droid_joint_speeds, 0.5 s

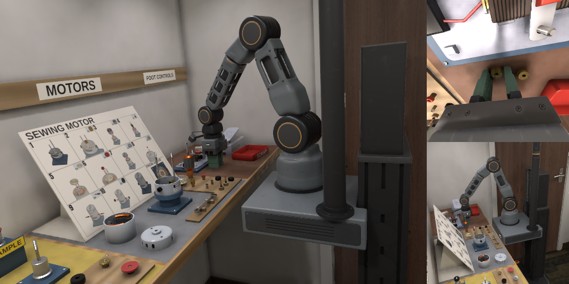R joints 14 14 130 0 36 -15, 390 -82 874, 1 -1 -100, 3 -100 1, 26. Torso joints 452. Base. Camera -159 949 1230, 46 -86 -23, -89 -45 -10

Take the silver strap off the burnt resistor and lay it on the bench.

[0.00, -0.09, -0.07, 0.00, 0.15, -0.01, 0.76, 0.000, 0.000, 0.000, 0.000]
